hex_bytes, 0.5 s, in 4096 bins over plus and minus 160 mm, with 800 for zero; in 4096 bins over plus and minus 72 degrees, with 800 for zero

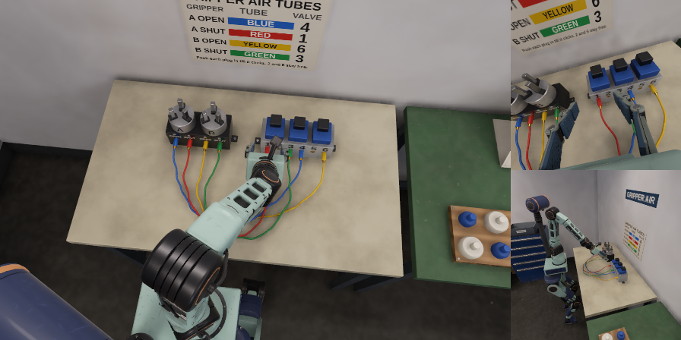R 45 1009 485, 7 72 69, 99 0 -10, 79. Base. Camera 1186, 1 92 38, 100 -1 0

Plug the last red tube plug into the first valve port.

8637FE7528008008006B2800800800
